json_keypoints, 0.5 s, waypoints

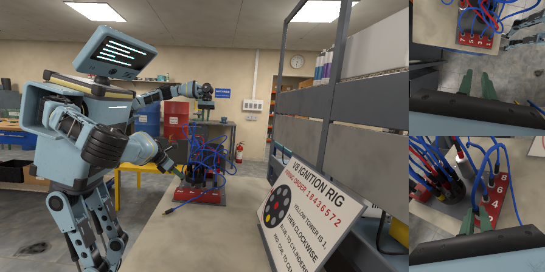R 445 -39 113, 62 38 -69, 53 -85 1, 13. L 517 401 351, -1 -26 -96, -100 7 -1, 21. Base. Camera 610 -932 455, -7 98 -16, 100 8 5
{"right": {"points": [370.9, -84.6, 195.6, 435.9, -25.2, 112.4, 453.5, -53.3, 112.8]}, "left": {"points": [517.6, 432.7, 466.6, 496.0, 402.4, 350.7, 537.1, 399.7, 351.0]}, "base": [0.0, 0.0, 0.000]}

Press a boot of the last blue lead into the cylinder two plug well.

{"right": {"points": [370.9, -84.7, 181.2, 439.5, -30.8, 98.1, 450.2, -47.9, 98.3]}, "base": [0.2, -0.2, 0.000]}
